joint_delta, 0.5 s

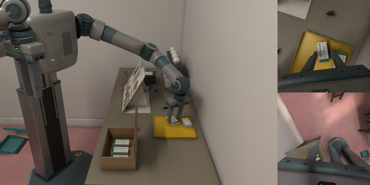R joints 107 71 -80 117 107 -110 -42, 466 -422 478, 0 0 -100, -100 0 0, 40. L joints 62 35 -81 65 -107 86 0, 646 348 31, -19 11 -98, 51 86 -1, 58. Torso joints 765. Base. Camera 1137 -848 817, -48 77 -43, 85 53 0

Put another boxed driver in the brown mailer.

L495496498491496490497460 B500500500
